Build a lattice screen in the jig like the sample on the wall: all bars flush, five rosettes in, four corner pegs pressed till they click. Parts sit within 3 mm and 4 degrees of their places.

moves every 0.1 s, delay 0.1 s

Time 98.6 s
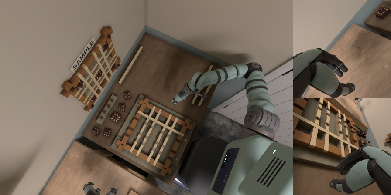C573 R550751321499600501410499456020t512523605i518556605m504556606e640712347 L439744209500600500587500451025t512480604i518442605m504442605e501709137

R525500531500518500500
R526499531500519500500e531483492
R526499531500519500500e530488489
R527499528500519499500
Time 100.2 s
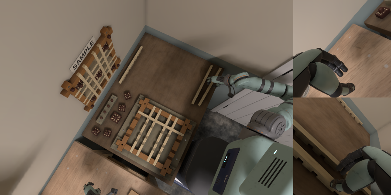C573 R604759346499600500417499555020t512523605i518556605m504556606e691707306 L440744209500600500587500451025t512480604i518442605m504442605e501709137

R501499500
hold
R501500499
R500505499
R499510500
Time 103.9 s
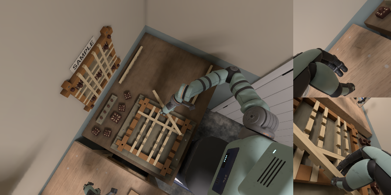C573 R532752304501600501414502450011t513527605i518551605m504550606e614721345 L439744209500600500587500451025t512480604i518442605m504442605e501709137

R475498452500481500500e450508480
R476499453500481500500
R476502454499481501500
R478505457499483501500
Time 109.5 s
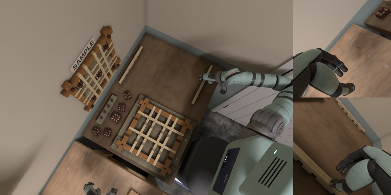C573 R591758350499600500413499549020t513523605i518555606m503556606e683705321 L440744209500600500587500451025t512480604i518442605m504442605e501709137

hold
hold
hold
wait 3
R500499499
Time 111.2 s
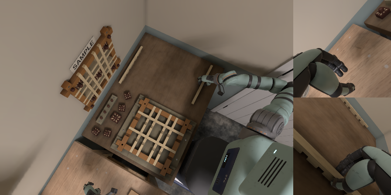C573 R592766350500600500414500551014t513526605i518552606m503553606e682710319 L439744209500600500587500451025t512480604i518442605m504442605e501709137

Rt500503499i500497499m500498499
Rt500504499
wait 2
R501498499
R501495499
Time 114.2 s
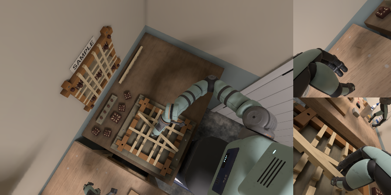C573 R519752276500600501429501430011t513527605i518550606m503551606e588725334 L439744209500600500587500451025t512480604i518442605m504442605e501709137

R477505463500484501500e466503468
R485505474500489501500
R493504486499495501500
R498501495499498501500
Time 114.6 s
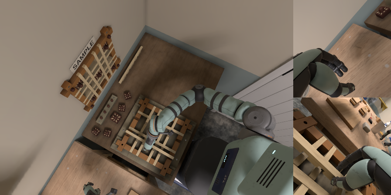C573 R507754260501600501448501414011t513527605i518550606m503551606e574726322 L439744209500600500587500451025t512480604i518442605m504442605e501709137

hold
R501499500
hold
R501500499
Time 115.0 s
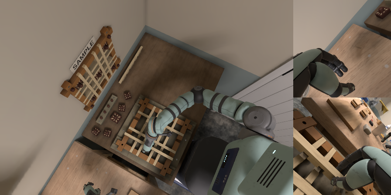C573 R506755257500600500451500413011t513527605i518550606m503551606e573726321 L439744209500600500587500451025t512480604i518442605m504442605e501709137

R502504500501500500500
R503509500502500499500
R502510500
R501509501
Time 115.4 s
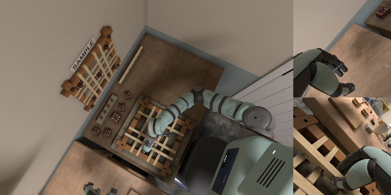C573 R506757257500600501451501413011t513527605i518550606m503551606e573727320 L439744209500600500587500451025t512480604i518442605m504442605e501709137

R502505500
R502501500
hold
hold
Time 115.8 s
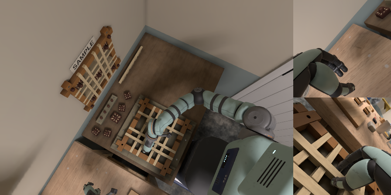C573 R506761257501600502451502413011t512526605i518550606m503551605e574728320 L439744209500600500587500451025t512480604i518442605m504442605e501709137

R501501500t501509497i499495498 L502492500t500499500i500501500m500501500
R501504500t502513496i499493498m500497499 L502486500
R501503500t502514496i499493498 L501479500
R501501500t501510497i500494498 L501473502
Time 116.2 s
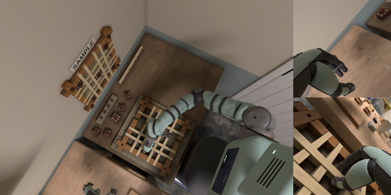C573 R506762257501600502451502413010t513527605i518550605m503551605e574729319 L439742209500600500587500451024t512479604i518442605m504442605e501708136

Rt500503499i500498499m500499499 L501473509
R501499500t500499500i500501500m500501500 L499478518
R501498500t500498500m500502500 L497487533500501501500
R501497501t500498500i500502500m500502500 L496494546
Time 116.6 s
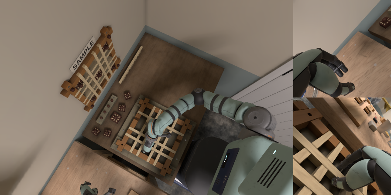C573 R506763257501600502451502413011t512526605i517550605m503551605e574729319 L439731213500600500587500451023t513479604i518443605m504443605e497703140

R501493501t500498500i500503500m500503500 L495496553501501501500
R502487502500501500500t500496500i500504500m500504500 L495496554
R501481507500503500500t500497500m500503500 L496497554501501502500
R499477515500506501500t500499500 L496497554
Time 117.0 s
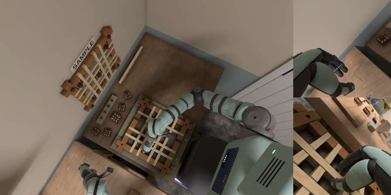C573 R506760257501600502450502413017t512524605i517553606m503554605e573728320 L436730235500600501587500450023t513479604i518443605m504443605e490705159

R496478530500511501500 L496497554
R494482543499515501500 L496498554501501502500
R493485550499518501500e517494521 L496498555
R493488551500519501500e517495519 L496498552501500502500
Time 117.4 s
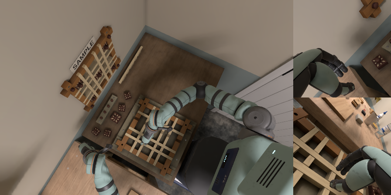C573 R504751270500600501437501422020t512522605i517555606m503556605e577723328 L434729259499600501586502449023t513479604i518443605m504443605e488704182

R493489552500519501500e516492518 L497498540501500502500
R493488551500519501500e515491516 L499498526
R493488550500519501500e513491513 L500498512
R492489550500519501500e511491512
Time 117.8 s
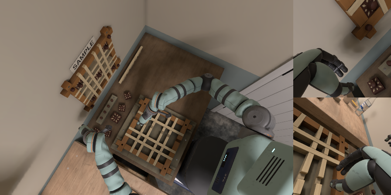C573 R501747293499600501417499444020t512523605i517555606m503556605e585720336 L433729277498600502586503448023t513479604i518443605m504443605e490699200

R492489550501519501500e509491510
R492488550501518501500 L501499498500500501500
R492488551500519501500
R492489550500519501500 L501499499
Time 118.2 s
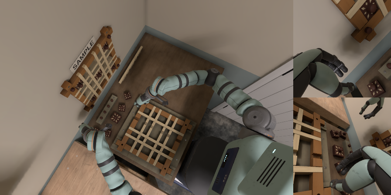C573 R498742316498600501405498469020t512523605i517555606m503556605e590715341 L433729278496600502586504448023t513479604i518443605m504443605e491699201

R492488550501519501500
R493488550501519501500
R493488550501519502500
R492488550500519502500
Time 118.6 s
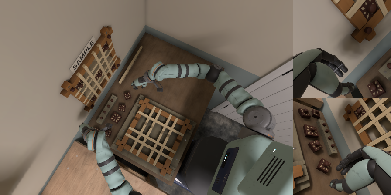C573 R495738336498600501400498495020t512523605i517555606m503556605e590710344 L433729278496600502586504448023t513479604i518443605m504443605e491699201

R492489550500519501500
R492488550501519501500
R492488550501519501500
R492488547501518501500
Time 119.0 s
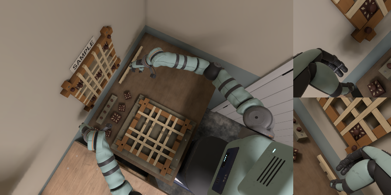C573 R491733363496600501404496527020t512523605i517555606m503556605e587705344 L433729278496600502586504448023t513479604i518443605m504443605e491699201

R494490535501514501500
R497493522502509501500
R499496510502505501500
hold
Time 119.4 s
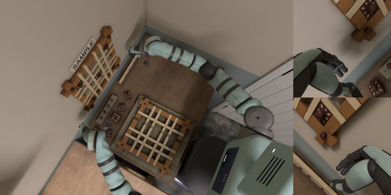C573 R489730379495600501411495546020t512523605i517555606m503556605e580699342 L433729278496600502586504448023t513479604i518443605m504443605e491699201

hold
hold
R500498498
hold
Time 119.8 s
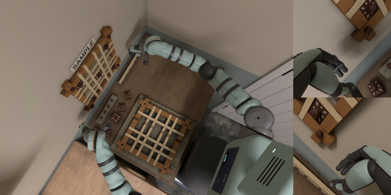C573 R489730380495600503413494548020t512523605i517555606m503556605e580699342 L433729278496600502586504448023t513479604i518443605m504443605e491699201

L501498498
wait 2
L501499498
R501504499e495507498 L501504498e501510504
R501513499500500499500e494519498 L501513499e500522505
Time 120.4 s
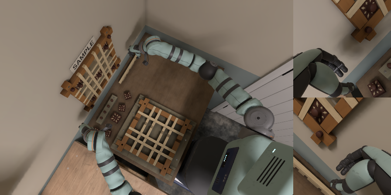C573 R488730380495600503413494548020t512523605i517555606m503556605e579699342 L432729278496600502586504448023t513479604i518443605m504443605e491699201

R500521499e494528500 L500521499500500499500e498531505
R499525499e496531502 L500525500e498535505
R500525499e497531503 L500526500e497534504
R502520499500500500500e497528504 L501520499e496530503
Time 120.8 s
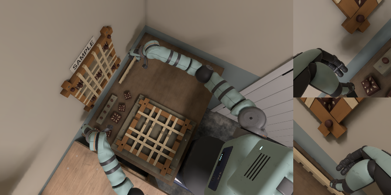C573 R488741380496600503413495548020t512523605i517555606m503556605e578710342 L432741278498600502586503448023t513479604i518443605m504443605e490712202

R502517498e497527504 L502517498e496530503
R502516498e497527504 L502517498e496530503
R501516499e497526505 L501517498e495529504
R501516499e497526505 L501516499e495529504
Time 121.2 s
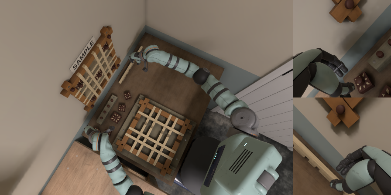C573 R488749380496600503413495548020t512523605i517555606m503556605e579723345 L433749278497600502586503448023t513479604i518443605m504443605e489726202

R501513498e497526506 L501513499e495530505
R502506498500500501500e497522506 L502506498500500501500e495527507
R502498498 L502498498e499514506
Le501502505
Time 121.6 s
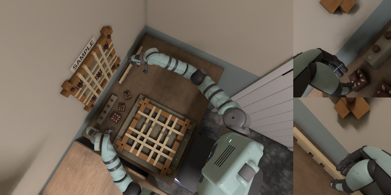C573 R488756380495600503413495548020t512523605i517555606m503556605e579735348 L432755278497600502586504448023t513479604i518443605m504443605e486740203

R502496498
hold
hold
L500500500
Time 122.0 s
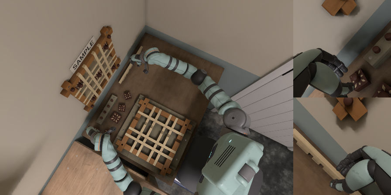C573 R489754380495600503413494548020t512523605i517555606m503556605e579735348 L433754278496600502586504448023t513479604i518443605m504443605e487740204

Le493488492
Le487478483
Le486473483
Le488472485
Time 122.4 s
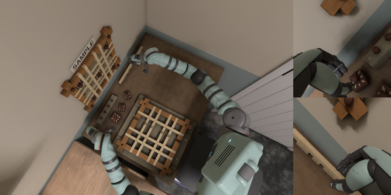C573 R488754380495600503413494548020t512523605i517555606m503556605e579735348 L433754278496600502586504448023t513479604i518443605m504443605e484736201

Le490471488
Le492470491
Le494469494
Le497476497
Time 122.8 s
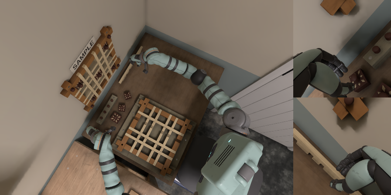C573 R488755380495600503413495548020t512523605i517555606m503556605e579735348 L433754278496600502586504448023t512479604i518443605m504443605e479723195

hold
hold
L501499499
hold
Lt500501500i500499500m500499500
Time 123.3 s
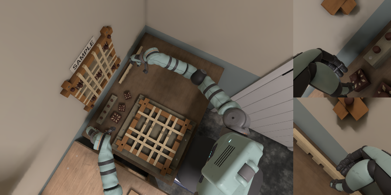C573 R488755380495600503413495548020t512523605i517555606m503556605e579735348 L433754278496600502586504448023t512479604i518443605m504443605e478716193

R497499502 L501493499
R492500506 L501487499
R487504509 L502481495
R483510511 L502478488
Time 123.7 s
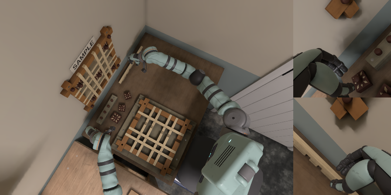C573 R486755382495600502412495548020t512523605i517555606m503556605e576733348 L433751278496600502586504448025t512479604i518442605m504442605e477715193

R486510509 L503484473
R493507504 L506492457500500499500
R498503500501500500500 L507496447
L507497445499499498500
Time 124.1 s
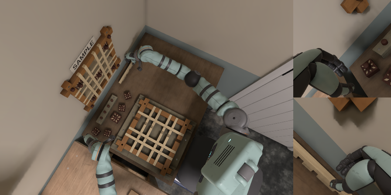C573 R480760386496600502412495548020t512523605i517555606m503556605e569731344 L434745267496600502586504448025t512480604i518442605m504442605e476712182

L507498445e508492453
L507499446499499498500
L506498445
L506498445499499498500
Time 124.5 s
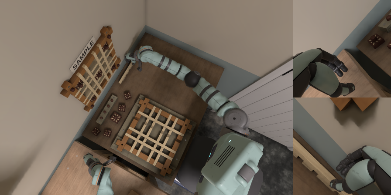C573 R480760386496600503412495548020t512523605i517555606m503556605e569731344 L436745240498600502586503450025t512480604i518442605m504442605e480709159

L507498445
L507498446499499499500
L506499454499499499500
L505498466499499498500
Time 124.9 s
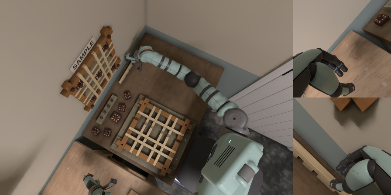C573 R480760386496600503412495548020t512523605i517555606m503556605e569731344 L438744216499600501587502451025t512480604i518442605m504442605e490703138

R501499500 L503498481
hold
L501499499
hold
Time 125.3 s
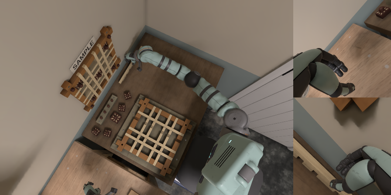C573 R480760386496600503412495548020t512523605i517555606m503556605e569731344 L439744210500600500587500451025t512480604i518442605m504442605e495699132

hold
hold
hold
R502498499
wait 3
Re500494502
Re503487506
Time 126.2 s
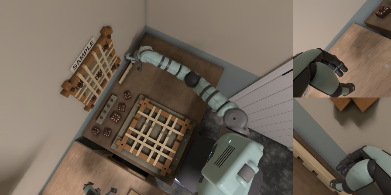C573 R480760386496600503412495548020t512523605i517555606m503556605e569731344 L439744209500600500587500451025t512480604i518442605m504442605e496699132

Re503483507 L501498500
Re503483506
Re501483505
Re500483504
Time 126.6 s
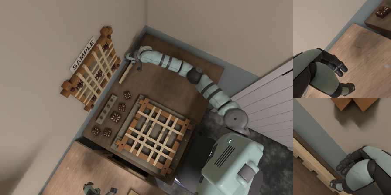C573 R480760386496600503413495548020t512523605i517555606m503556605e572724348 L439744209500600500587500451025t512480604i518442605m504442605e495699132

Re499483502
hold
hold
hold
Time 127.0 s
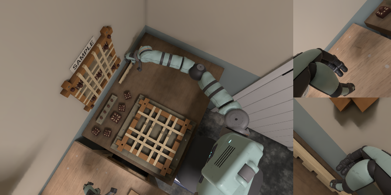C573 R480760386496600503413495548020t512523605i517555606m503556605e573718349 L439744209500600500587500451025t512480604i518442605m504442605e495699132

R502499500 L501499501t500499500
R502504500 L500500506t500497500
R502509500 L499500514i500501500
R502511500500500501500 L497502528500501501500t501500500m500501500
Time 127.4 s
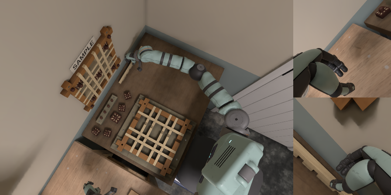C573 R480760386496600503413495548020t512523605i517555606m503556605e573719349 L439745210500600500587500451025t512479604i518442605m504442605e495700133

R501510499t500505500i500496500m500497500 L495504541t500501500
R501507499t500507500i500494500m500495500 L494504548501500501500
Rt500507500i500494500m500495500 L494504551501501502500
R502499499t500507500i500494500m500495500 L494504553
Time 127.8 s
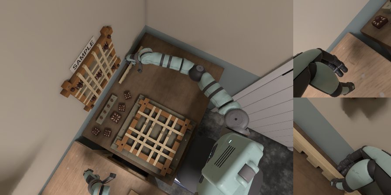C573 R480766386495600503413494548014t512526605i517552606m503553605e573721349 L437747227500600500587500451023t513478604i518443605m504443605e485707146

Rt500501499i500499499m500494499 L494504553501501502500
Rt501505498i500496498m500499499 L494504553
L494505553501500502500
L494506552501501502500
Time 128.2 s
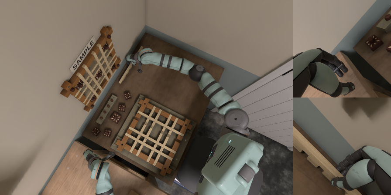C573 R481766386495600503413494548011t512527605i518550606m503550606e573721349 L434749251499600501586501449023t513478604i518443605m504443605e478713167

R502497499t500505499 L494507550501501502500
R502490499 L494508544
R502482498 L496509536501500502500
R504476492500498500500 L498507523
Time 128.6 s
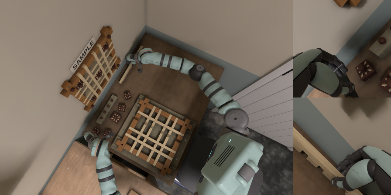C573 R481765387495600503413494548011t512527605i518550605m503551605e573720349 L431753273498600501586502449023t513478604i518443605m504443605e477717190

R507472484500494500500e508487506 L499505510501501502500
R511473471500488500500
R516478460500484500500 L501499499
R518488455499481499500 L501499499
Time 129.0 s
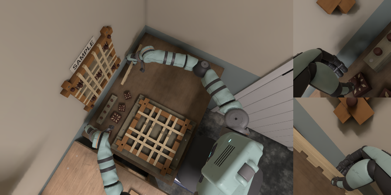C573 R483755380495600503408494539011t512527605i518550605m503551605e579715353 L430756280496600502585504448023t513478604i518443605m504443605e478718196

R518495455499480499500
R518498455499481500500
R518499454499481500500
R518498454499480499500
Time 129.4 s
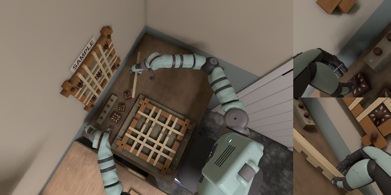C573 R490752360494600502401494512011t512527605i518550605m503551605e590715357 L430756280496600502585505448023t513478604i518443605m504443605e478718197

R518498455499480499500
R518499454499480499500
R518498454499481499500
R518498455499481500500
